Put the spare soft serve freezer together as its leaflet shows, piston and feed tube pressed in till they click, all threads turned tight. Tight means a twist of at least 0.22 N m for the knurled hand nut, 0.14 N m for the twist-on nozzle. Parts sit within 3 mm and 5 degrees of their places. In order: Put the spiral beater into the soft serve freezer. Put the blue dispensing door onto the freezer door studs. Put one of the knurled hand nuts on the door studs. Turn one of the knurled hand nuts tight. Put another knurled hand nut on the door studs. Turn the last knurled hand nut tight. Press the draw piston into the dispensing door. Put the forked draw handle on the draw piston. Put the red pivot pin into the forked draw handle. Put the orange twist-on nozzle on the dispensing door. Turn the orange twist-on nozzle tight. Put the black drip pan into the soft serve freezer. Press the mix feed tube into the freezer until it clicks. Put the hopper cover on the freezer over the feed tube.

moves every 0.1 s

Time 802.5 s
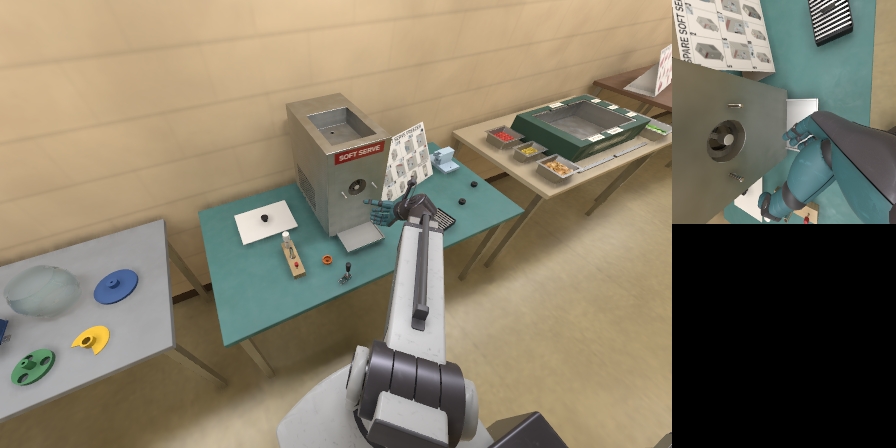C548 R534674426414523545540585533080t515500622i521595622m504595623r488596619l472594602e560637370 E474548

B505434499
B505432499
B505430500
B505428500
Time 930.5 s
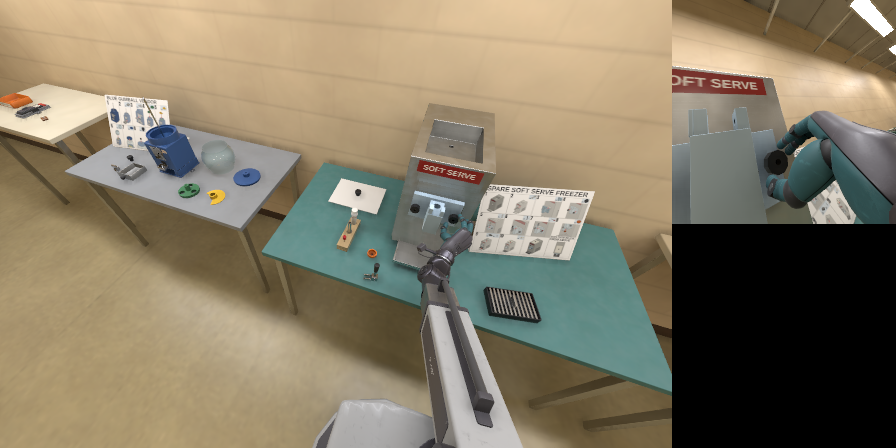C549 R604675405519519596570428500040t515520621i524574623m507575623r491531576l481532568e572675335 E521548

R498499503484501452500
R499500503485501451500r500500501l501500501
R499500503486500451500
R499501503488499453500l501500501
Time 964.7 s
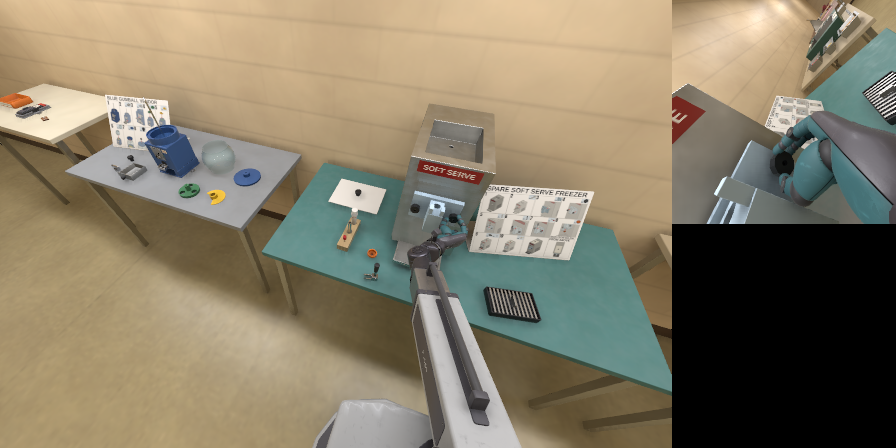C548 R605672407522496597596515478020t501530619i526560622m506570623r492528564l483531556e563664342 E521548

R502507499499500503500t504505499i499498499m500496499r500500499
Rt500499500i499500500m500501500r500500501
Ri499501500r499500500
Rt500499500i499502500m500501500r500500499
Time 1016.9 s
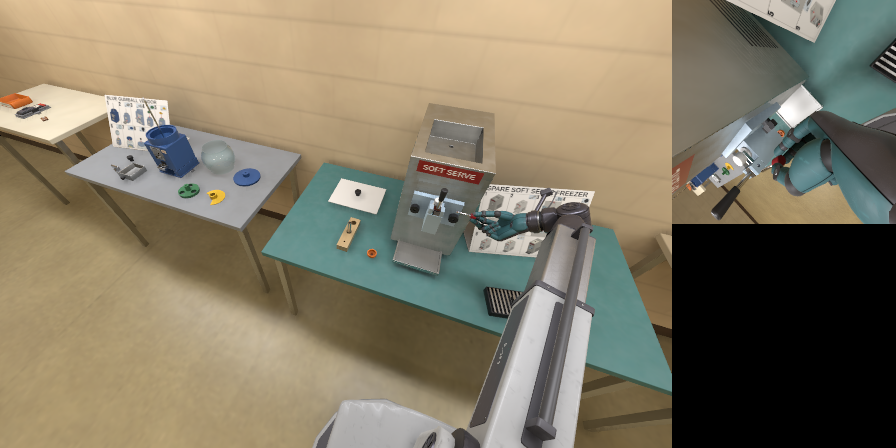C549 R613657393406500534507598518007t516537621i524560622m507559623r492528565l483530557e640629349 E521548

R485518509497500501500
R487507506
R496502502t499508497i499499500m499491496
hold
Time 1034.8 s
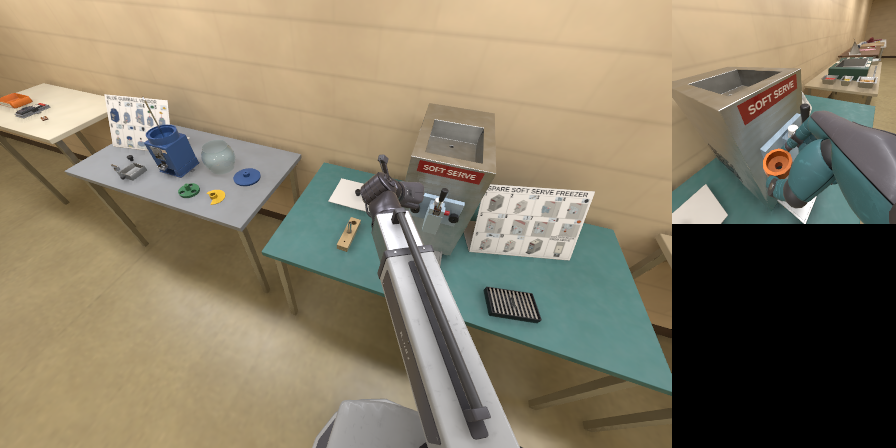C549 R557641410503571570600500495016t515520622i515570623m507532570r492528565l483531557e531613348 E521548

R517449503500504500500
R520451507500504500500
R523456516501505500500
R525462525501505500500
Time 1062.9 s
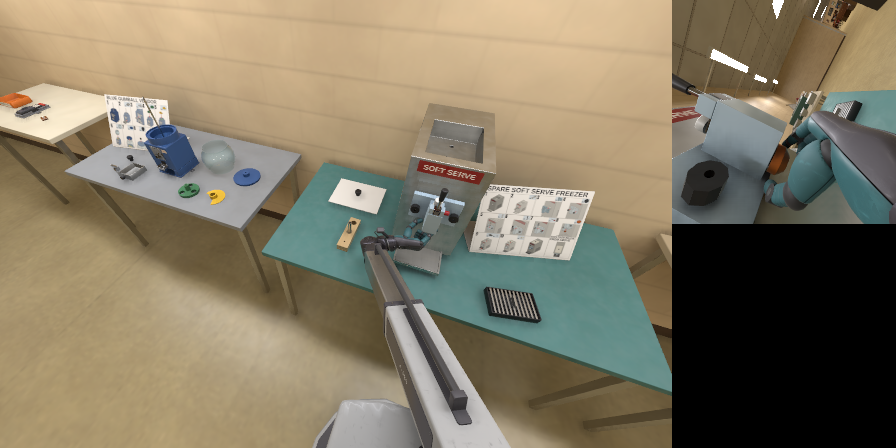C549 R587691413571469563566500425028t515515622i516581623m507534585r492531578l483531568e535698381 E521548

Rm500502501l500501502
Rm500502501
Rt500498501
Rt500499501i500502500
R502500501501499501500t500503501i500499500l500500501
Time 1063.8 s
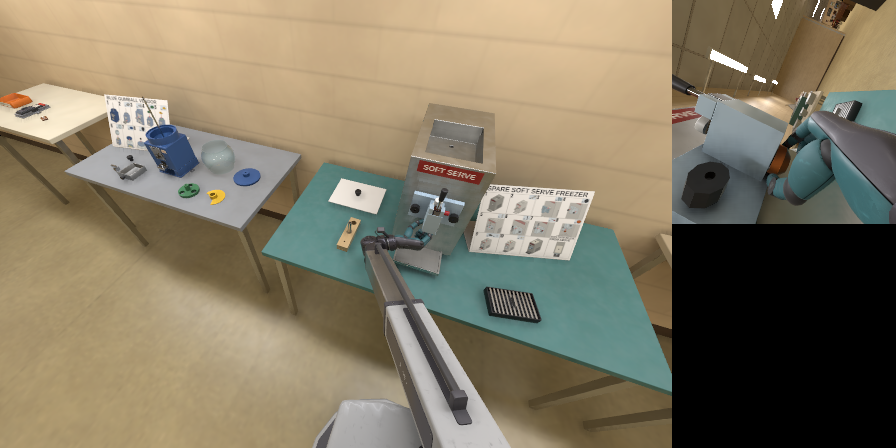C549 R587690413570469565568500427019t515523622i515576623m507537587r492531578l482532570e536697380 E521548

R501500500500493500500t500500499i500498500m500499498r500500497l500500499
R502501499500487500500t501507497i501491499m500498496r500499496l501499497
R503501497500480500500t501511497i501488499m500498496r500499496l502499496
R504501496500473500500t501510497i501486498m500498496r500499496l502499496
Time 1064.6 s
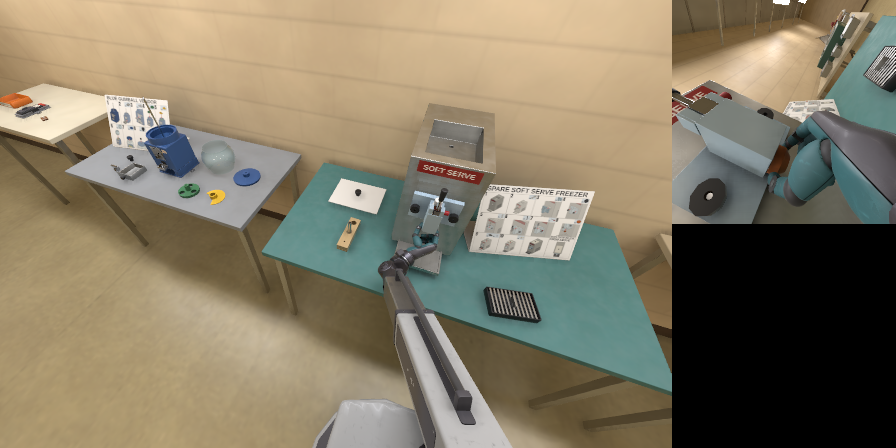C549 R587690412522468592597500476015t515524621i515575623m507533579r492529572l484530562e551696351 E521548

R508501499499469500500m500499496r500499496l500500498
R507500500499475500500m500499496r500499496
R505499501499482500500t501512497i501488498
R504500501499488500500t500505499i500496500m500500501r500501500
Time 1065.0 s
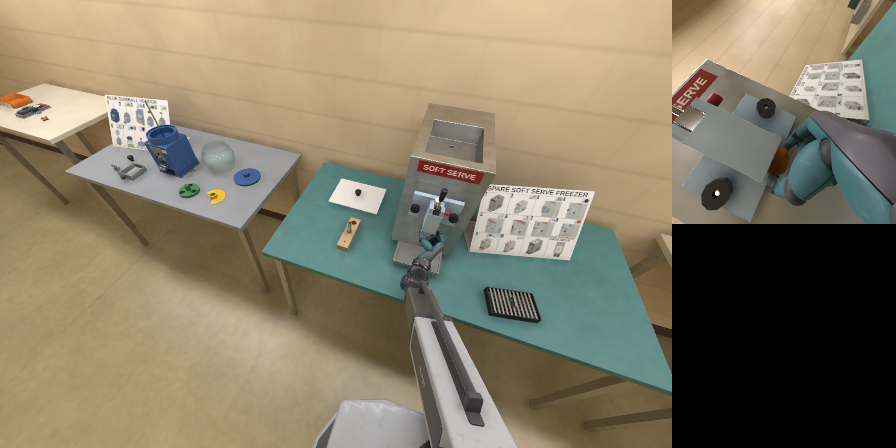C549 R588690412485468594599500516015t515523622i516574623m507532574r492528568l484530559e566695341 E521548

R503500501500493500500t500500499i500501500m500501503r500501502l501500501
R501501500500502500500i500501500
R499502500500510500500t501500500i500501500r500500501
R497503500500519500500i500502500
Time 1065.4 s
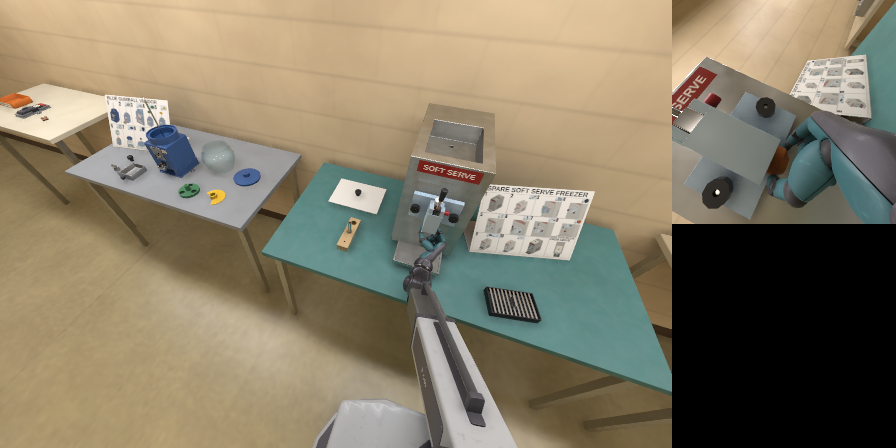C549 R588691412483469594598500517018t515521622i516576623m507533576r492529570l484529560e566695341 E521548

R495503501500527500500t500498500i500503500
R494502501500532500500t499493500i500506500m500501503r500500502l500500503
R493501502500534501500i500504500r499501503l499500505
R494500504500535501500m500501503l498502507
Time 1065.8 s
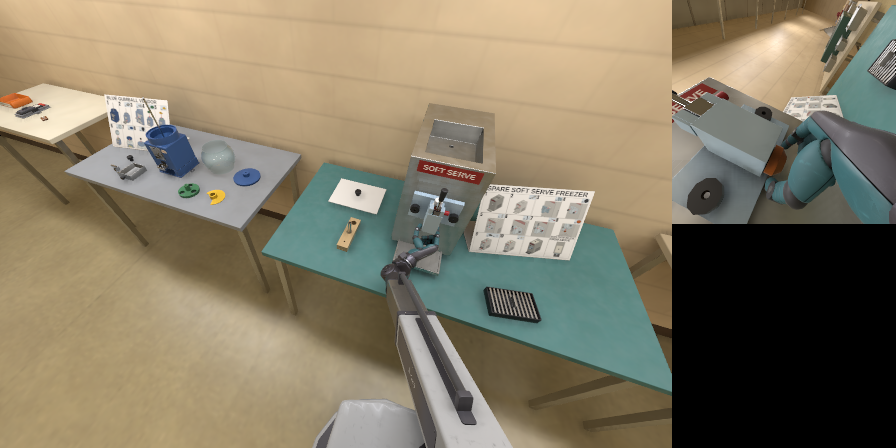C549 R587691412523468592597500476027t515516622i516581623m507534579r492529572l484529562e549697353 E521548

R495499505500535501500m499502507r499501503l499502506
R496498506500534501500i499500500m499502507r500501503
R497498506500531501500m500501504r500501503
R499498505500524500500m500501502r500501502l500501502
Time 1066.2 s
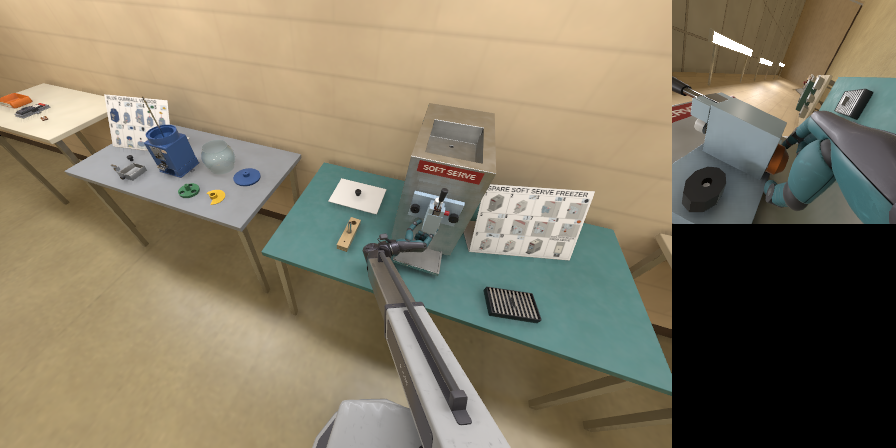C549 R587691413559469574578500438029t515514622i515581623m506535585r491531576l482531567e537697374 E521548

R501498503500517500500l500501502
R501499502500510500500r500500501l500501502
Rl500501502
hold
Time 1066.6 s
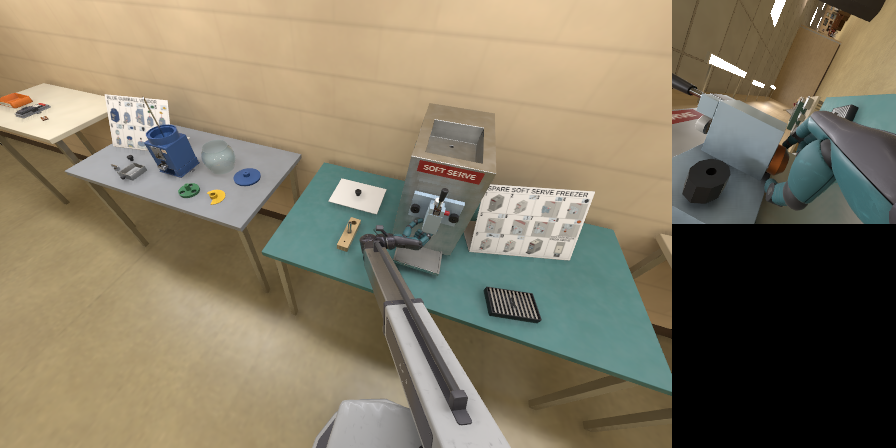C549 R587690413573469561564500423028t515516622i515581623m506536586r491531578l482532570e535698383 E521548

Rt500498501
R502499501t500499501i500502500
R502499501501498500500t500503501i500499500
R503499501501496500500t500506500i500495500
R503499501500495500500t500508500i500491500
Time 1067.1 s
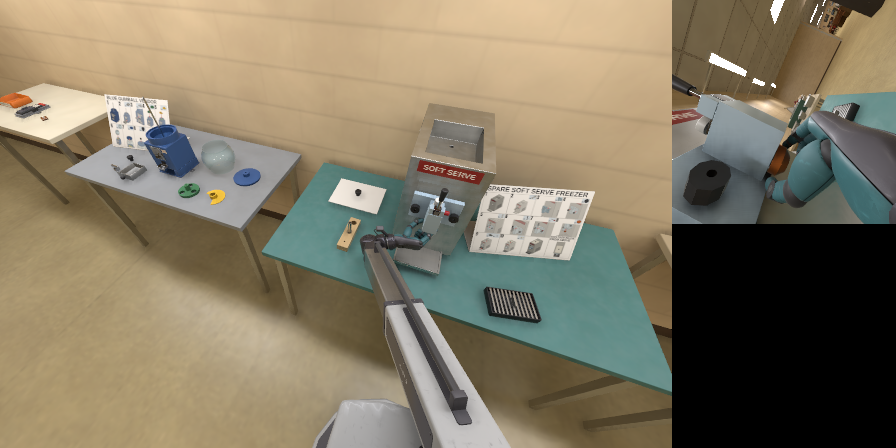C549 R587690413572469562566500425024t515519622i515580623m506536586r491531578l482532570e535697382 E521548

R502499500500495500500i500491500
R501500499500495500500t500495500i500503500
R501500499500493500500t501498499i501499500m500500499r500500498l501500499
R502500498500487500500t501505498i501492500m500498496r500499496l501499496
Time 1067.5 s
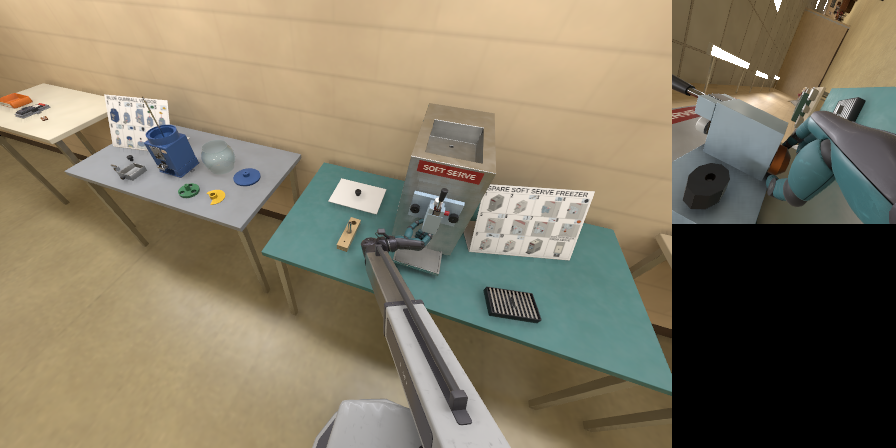C549 R587690413566469568572500430022t515520622i515578623m506536586r491531578l482532570e536697377 E521548

R503501497500480500500t501512497i501487499r500499496l502499496
R504501496500473500500t500509498m500498496r500499496l502499496
R506501496500469500500t501516497i502480497m500498496r500499496l501499496
R507502496500467500500m500499496r500499496l501499496
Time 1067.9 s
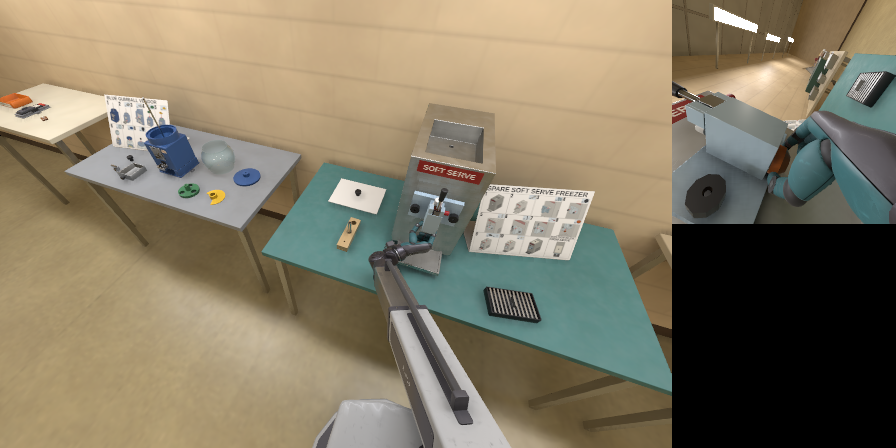C549 R587690413538468587592500460016t516524621i515575623m506534581r492530574l483531564e544696360 E521548

R507502497500467500500t501517496m500499496r500499496l501499496
R507501498500467500500m500499496r500499496l501500496
R508500499499469500500m500499496r500499496
R507500500499475500500m501499496r500499496l500500498
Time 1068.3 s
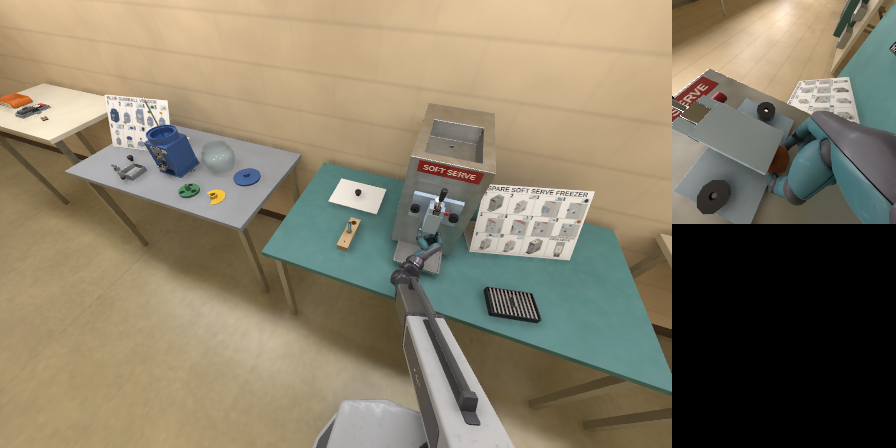C549 R588690412495468595600500505015t516523622i516574623m506532576r492529569l484530559e560696344 E521548

R505499501499482500500t501513497i501486498m500499497l500500499
R504499501499488500500t500505499i500496500m500500501r500500501l500500501
R503500501500494500500t501500500i500501500m499501503
R502501500500502500500t501500500
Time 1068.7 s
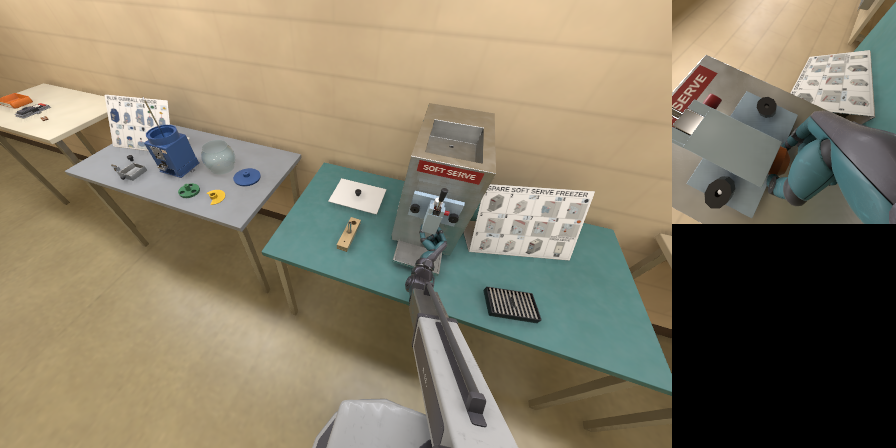C549 R588690412478469592597500524017t515522622i515575623m507532575r492528569l483530559e568695340 E521548

R500502500500510500500t501500500i501501500
R497502500500519500500i500502500
R495503501500526500500t500498499i500504500
R494503502500532500500t499494500i500506500m500501503r500501502l500500502
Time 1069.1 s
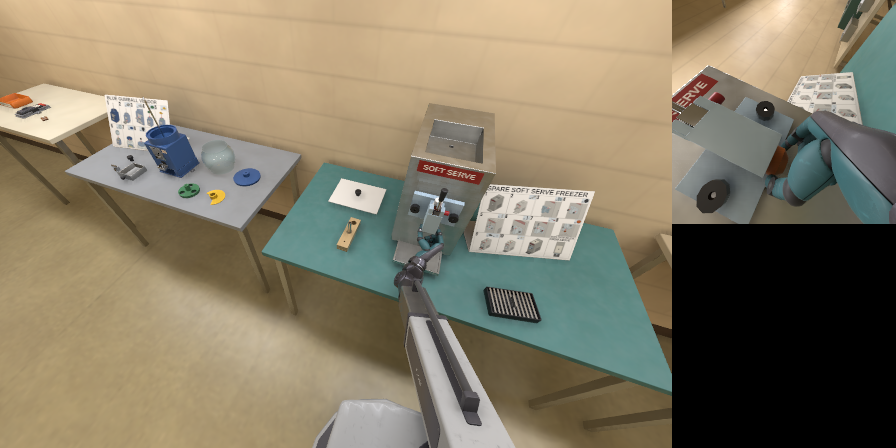C549 R588691412500468595600500500020t516520622i516577623m506533577r492529569l483530559e558696345 E521548

R493501503500535501500i500505500m500502506r500501503l500499505
R494500504500536501500i499502500m500502507l499501507
R495499505500535501500m500502506r500501503
R496498505500534501500r499501503
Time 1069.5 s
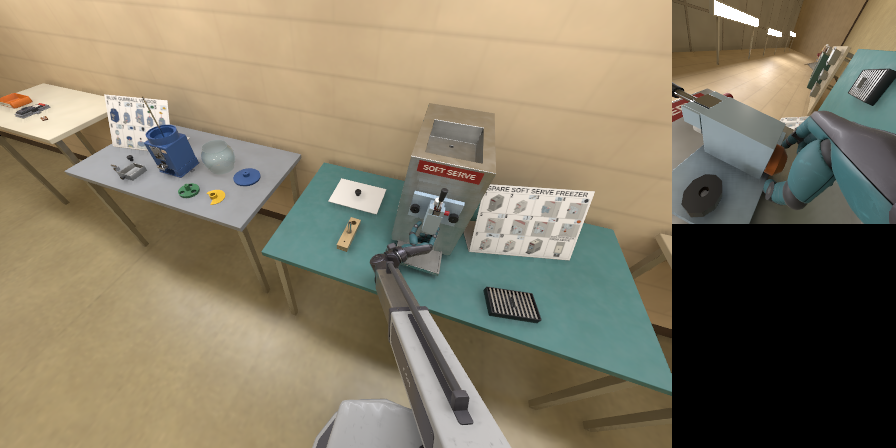C549 R587691412545469584588500452029t516515622i515582623m506535584r492530573l482531565e542697363 E521548

R497498505500531501500m500501503r499501503l500501503
R498498505500524500500r500501503
R500499504500517500500m500501501r500501502l500501502
R501499502500509500500l500501502
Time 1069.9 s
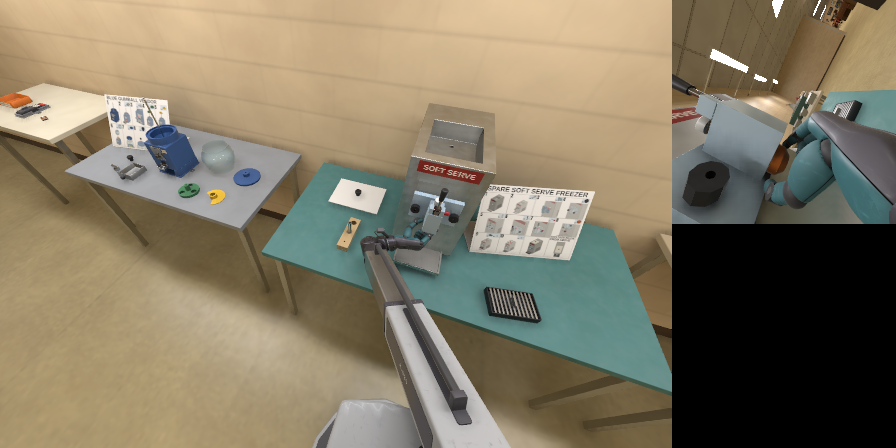C549 R587690413571469563566500425028t516516622i515581623m506536587r492531577l482532568e535697381 E521548

Rt499498500l500501503
hold
Rt499497500
Rt499498500i500502500
R503499502501499500500t500503500i500498500
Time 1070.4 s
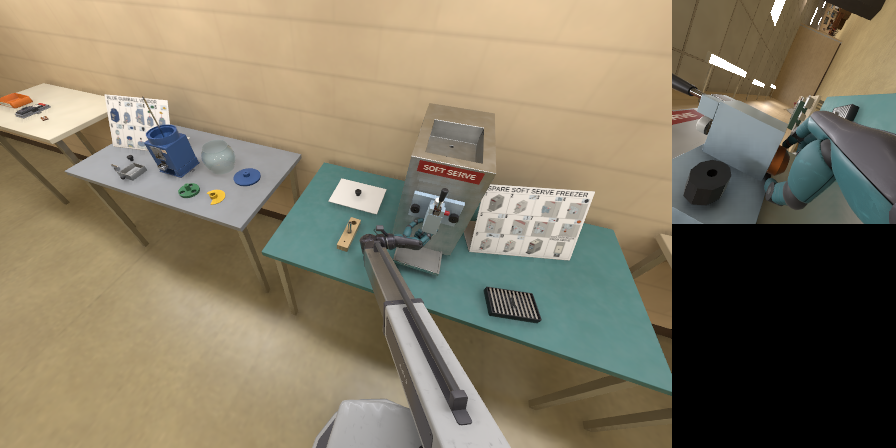C549 R587690413573469561564500423028t515516622i515582623m506536587r491532578l482532570e535697382 E521548

R503499501501497500500t500506500i500494500
R503500501500496500500t500509500i500491500
R502500500500495500500i500491500
R501500499500494500500t500505500i500504500
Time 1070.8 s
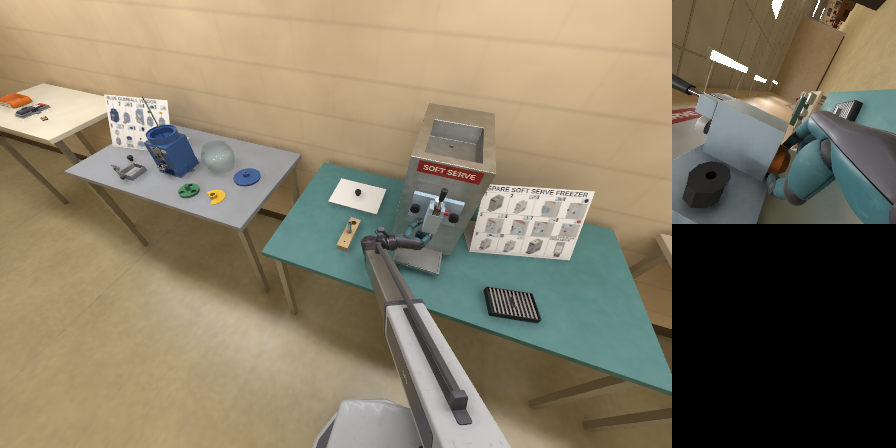C549 R587690413569469565568500427019t515523622i515577623m506536587r491532578l482532570e536697380 E521548

R501500499500492501500t500497499i500490499
R502500498500486501500t501507497i502479497m500499497r500499496l501500498
R503500497500479500500t502517494i504468493m500498496l501499496
R504501497500474499500t502522493i504469492m500498496r500499496l502499496
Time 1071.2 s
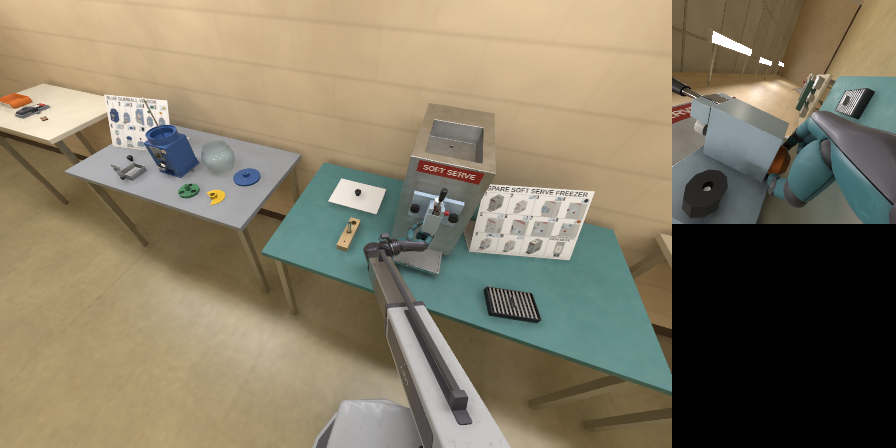C549 R587690413556469577581501442017t515523621i515574623m506536584r491531576l482532568e539696370 E521548

R504501497500473499500t502524492i504468492m500498496r500499496l502499496
R504501497500473500500m500498496r500499496l502500496
R504501498500472500500t503525492m500499496r500499496l501499496
R505501498500472500500m500499496r500499496l501499496
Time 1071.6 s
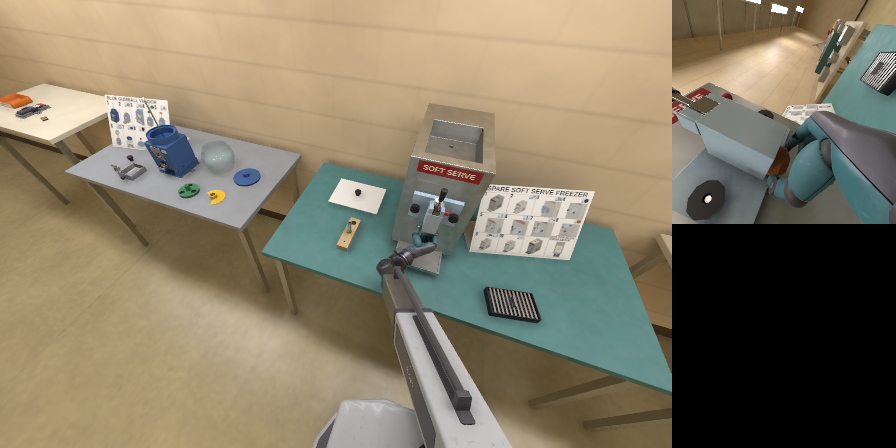C549 R588690413522468592597500476016t514522622i514572623m506533580r492530572l484531563e550696353 E521548

R505501499499473500500t504526491i505471493m500499496r500499496l500499496
R504500500499476500500m500499496r500499496
R503499500499481500500t504527490m500499496r500499496l500501498
R502499500500489500500m501499496r500500496
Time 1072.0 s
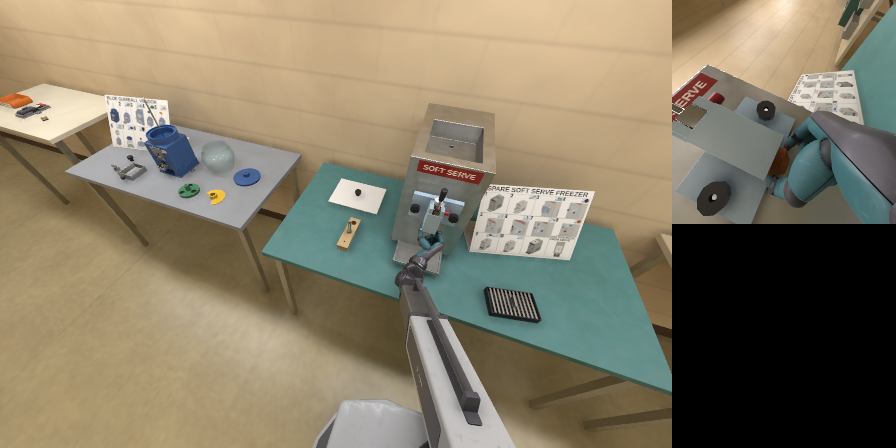C549 R588690412492468595600501509016t515521622i517571623m506532575r492529568l483530558e562695343 E521548

R501499500500495499500
R500499500m500500497r500500497l500500499
hold
Rt503521493i501479495r500500498
Rt501507498i500493499m500500501r500501500
Rt500499500i501500500r500500501l500500501
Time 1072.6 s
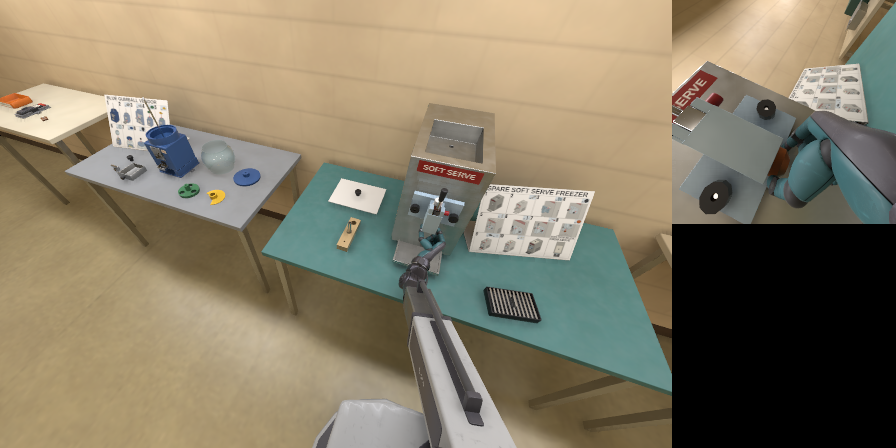C549 R588690412488469594599500513016t514521622i516571623m507532571r492529565l483531556e564695342 E521548

Ri501500500
Rt500499500i501500500
Rt500499500
Rt500497500i500501500
Rt501495500i500505500m500501505r500500503l500500503
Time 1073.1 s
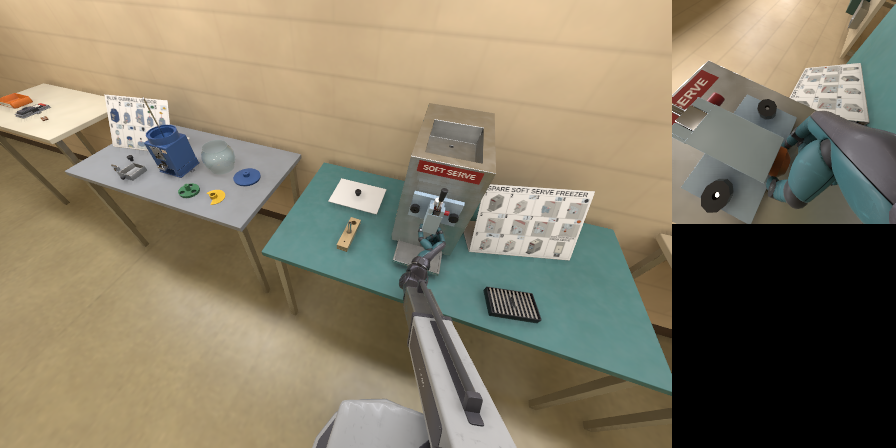C549 R588690412487469594599500513020t514519622i517574623m507532572r492529566l483531557e564695342 E521548

Rt500493500i499510500m500502509r500501506l500500505
Rt501495500i499508500m500502510l500501509
Ri499504500m499503508r499502508l500501509
Rt501500500m499502506l500501507
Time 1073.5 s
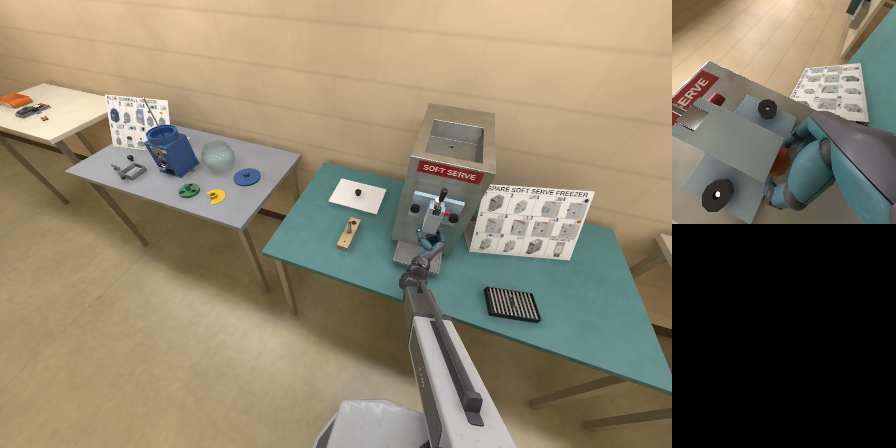C549 R588690412487468594599500513030t515513622i516581623m507534581r492529572l483531564e564695342 E521548

Ri499502499l500501505
Rm500501502r500501501
Rt499500500i498503499m500501501l500501502
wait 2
R501501500
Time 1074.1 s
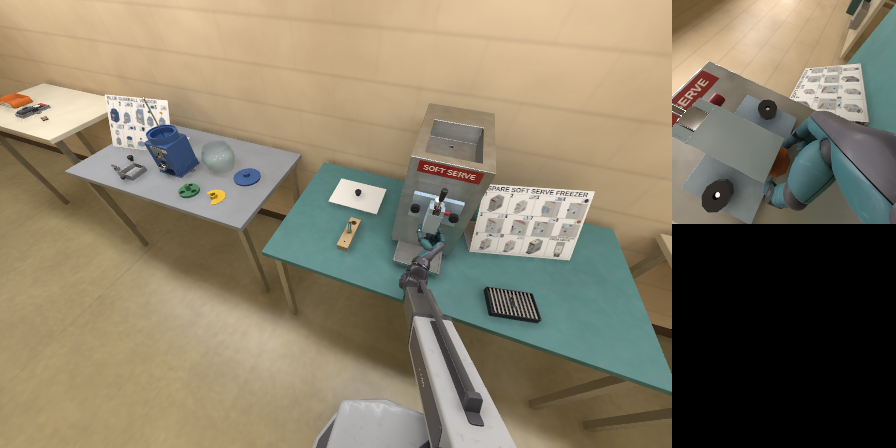C549 R588690412487468594599500513031t515513622i514581623m506536586r491532578l482532570e564695342 E521548

R503505490
R504510478i500502499
R506514466i501500500
R508516461498501500500t500501500
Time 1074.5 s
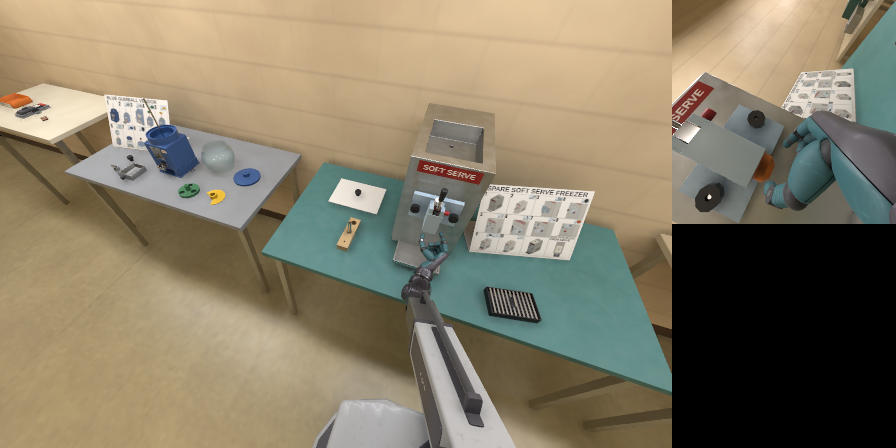C549 R590694401488469594599500513032t515513622i515584623m506536587r491532578l482532570e565697334 E521548

R519517466492508499500t500505500i500496500
R530518474485515497500t500508500i500492500
R539516482479518497500t500510500i500490500
R544514485476518498500i500489500
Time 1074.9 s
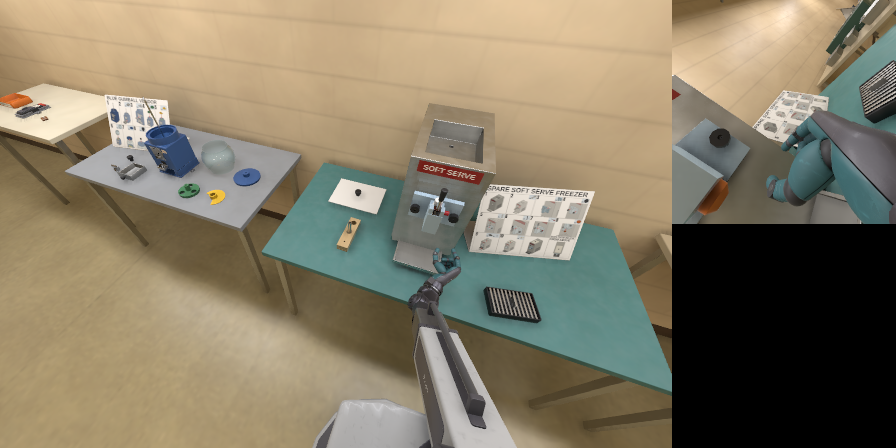C549 R604702391506492599600496493019t515522622i515575623m506536586r491532578l482532570e568696325 E521548

R546513484476517499500i500496500
R547512481476515501500t500503500i500497500
R546511477476513503500i500497500
R545510473477511504500t500499500i500501500
